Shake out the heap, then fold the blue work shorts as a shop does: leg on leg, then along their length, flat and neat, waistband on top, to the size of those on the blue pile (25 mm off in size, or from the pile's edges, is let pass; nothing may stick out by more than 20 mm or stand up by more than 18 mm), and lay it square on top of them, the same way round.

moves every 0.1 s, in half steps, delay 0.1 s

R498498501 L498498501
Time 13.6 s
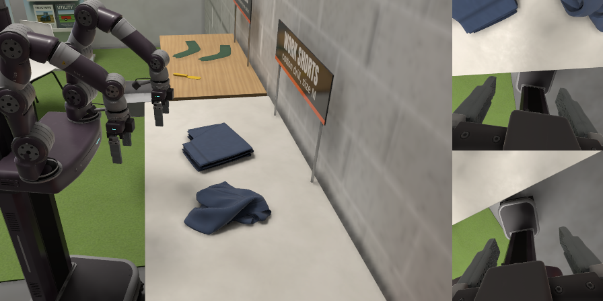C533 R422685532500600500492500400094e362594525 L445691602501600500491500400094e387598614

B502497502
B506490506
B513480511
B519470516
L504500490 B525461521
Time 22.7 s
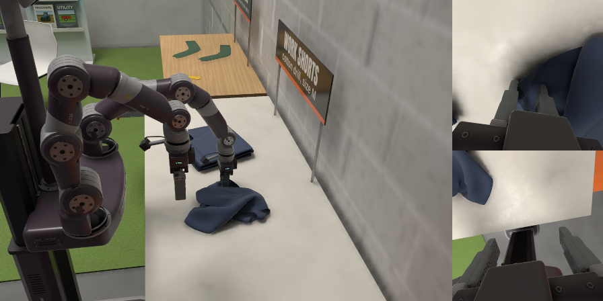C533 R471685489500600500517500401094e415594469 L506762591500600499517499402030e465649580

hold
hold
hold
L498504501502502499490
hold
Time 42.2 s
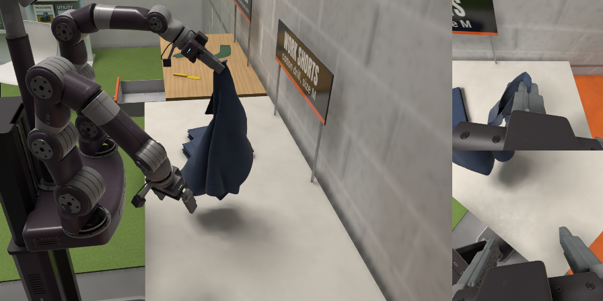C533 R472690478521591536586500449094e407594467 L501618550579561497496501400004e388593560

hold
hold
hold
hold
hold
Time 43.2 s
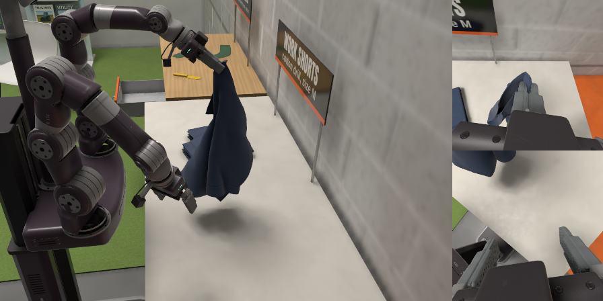C533 R472690478521591536586500449094e407594467 L501618550579561497496501400004e388593560

hold
hold
hold
hold
hold
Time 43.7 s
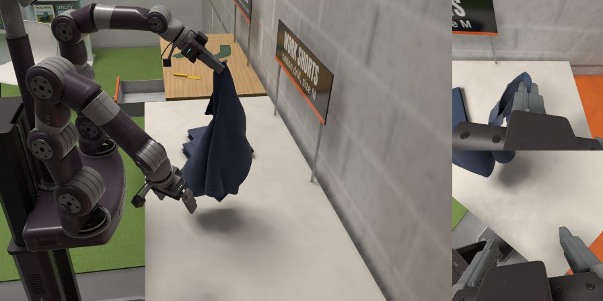C533 R472690478521591536586500449094e407594467 L501618550579561497496501400004e388593560

hold
hold
hold
hold
hold
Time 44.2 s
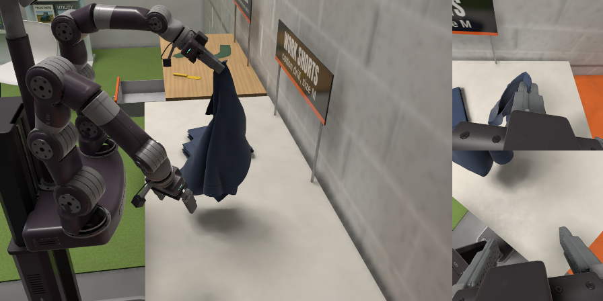C533 R472690478521591536586500449094e407594467 L501618550579561497496501400004e388593560

hold
hold
hold
hold
hold
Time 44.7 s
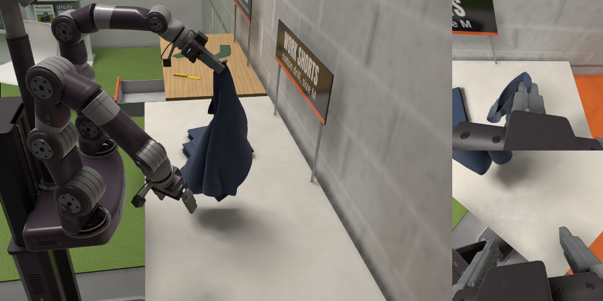C533 R472690478521591536586500449094e407594467 L501618550579561497496501400004e388593560

hold
hold
hold
hold
hold
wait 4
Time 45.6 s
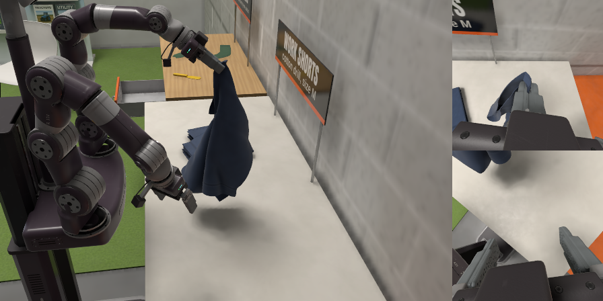C533 R472690478521591536586500449094e407594467 L501618550579561497496501400004e388593560

hold
hold
hold
hold
hold
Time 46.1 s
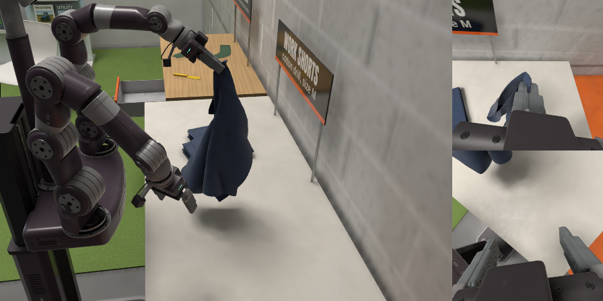C533 R472690478521591536586500449094e407594467 L501618550579561497496501400004e388593560

hold
hold
hold
hold
hold
